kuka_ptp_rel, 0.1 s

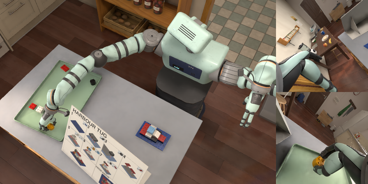R joints 98 58 -81 35 104 -63 40, 755 -446 41, 0 0 -100, 94 -34 0, 26, tips 13 20 104, 17 58 105, 3 58 105. L joints 151 105 -76 119 160 -142 114, 370 329 336, 0 0 -100, -97 -26 0, 81, tips 13 10 103, 18 -89 104, 3 -90 105. Torso joints 144. Base. Camera 945 186 1199, -44 -26 -86, -51 86 0

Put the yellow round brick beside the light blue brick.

R: PTP_REL {A1 1.71, A2 1.05, A3 0.48, A4 1.03, A5 0.30, A6 -2.56, A7 0.91}
R: GRIP(11.3)
